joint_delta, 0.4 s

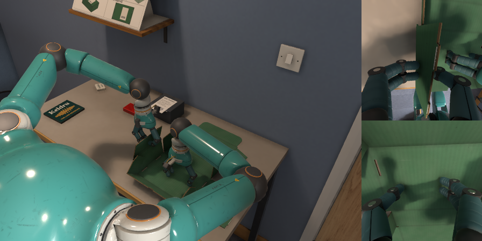R joints 93 38 -70 97 76 -88 -12, 475 -24 19, 1 1 -100, -1 100 1, 72, tips 0 -45 145, 12 44 147, -12 44 147. L joints 117 64 -96 109 -79 66 -23, 477 126 97, 0 -12 -99, -1 -99 12, 5, tips 0 10 129, 12 -12 129, -12 -12 128. Torso joints 405. Base. Camera -147 -479 871, 64 47 -61, 60 -80 2

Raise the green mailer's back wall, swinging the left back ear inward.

R495494490494491503499501t500501500i500504501m500500500 L469600544507568475388519t500510500i500491501m500491501 B500500500
